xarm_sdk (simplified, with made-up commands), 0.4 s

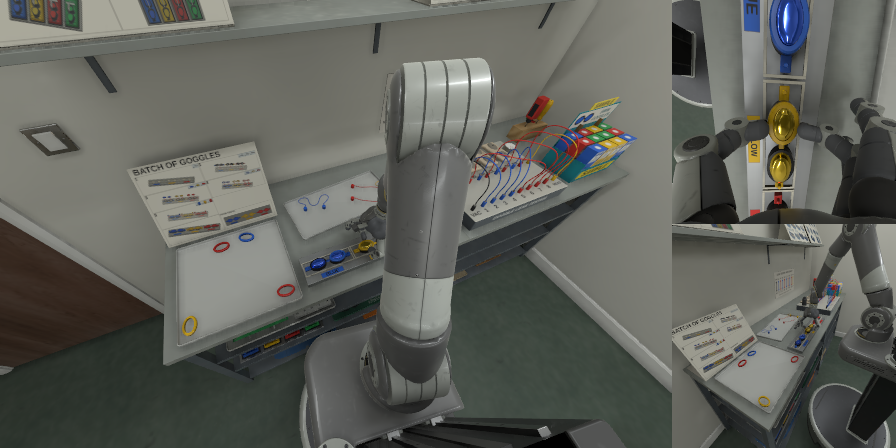R 459 -86 864, 4 18 -98, 98 17 7, 34, tips 0 -30 158, 30 95 176, 0 27 159, -30 94 176. Base. Camera 13 139 1593, 61 -15 -78, -24 -97 0
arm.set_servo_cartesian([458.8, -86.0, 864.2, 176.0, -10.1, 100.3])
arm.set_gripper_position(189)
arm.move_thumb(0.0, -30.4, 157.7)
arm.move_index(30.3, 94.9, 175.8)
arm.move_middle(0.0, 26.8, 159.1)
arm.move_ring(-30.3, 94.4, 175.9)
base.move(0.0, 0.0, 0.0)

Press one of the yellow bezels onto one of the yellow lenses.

arm.set_servo_cartesian([458.4, -85.9, 871.0, 176.1, -10.1, 100.1])
arm.set_gripper_position(104)
arm.move_thumb(0.0, -19.8, 154.0)
arm.move_index(30.3, 94.6, 175.6)
arm.move_middle(0.0, 9.9, 152.5)
arm.move_ring(-30.3, 95.1, 175.7)
